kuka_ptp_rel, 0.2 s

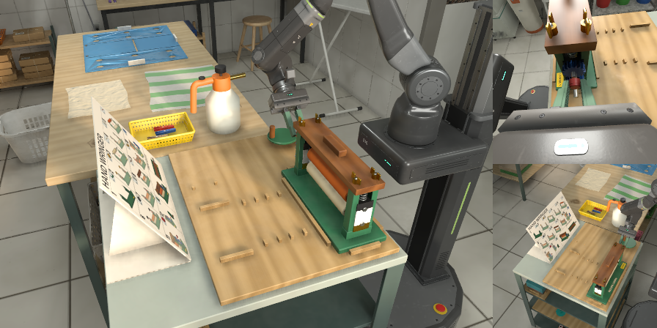R joints 23 42 95 46 75 -140, 429 -39 131, -2 76 -64, 100 3 0, 21. Torso joints 529. Base. Camera 873 911 741, -24 -79 -57, -95 30 -2

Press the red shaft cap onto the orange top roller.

PTP_REL {A1 -0.43, A2 0.38, A3 0.20, A4 0.37, A5 -0.61, A6 -0.23}
GRIP(0.3)
